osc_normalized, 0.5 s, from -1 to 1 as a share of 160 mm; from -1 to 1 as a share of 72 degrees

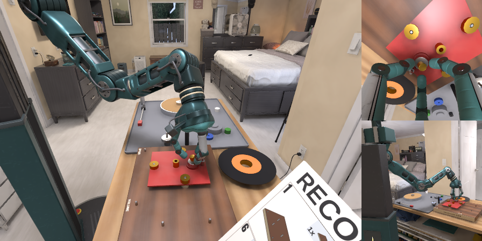R 350 -481 94, 0 0 -100, 12 99 0, 31, tips 0 -23 153, 21 12 153, -20 12 152. Base. Camera 115 -830 423, 43 77 -47, 87 -49 -1

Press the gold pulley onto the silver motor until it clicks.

[0.020, -0.014, -0.026, 0.000, 0.000, 0.000, 0.59, 0.000, 0.000, 0.000, 0.000, 0.000, 0.000, 0.000, 0.000, 0.000, 0.000, 0.000, 0.000]
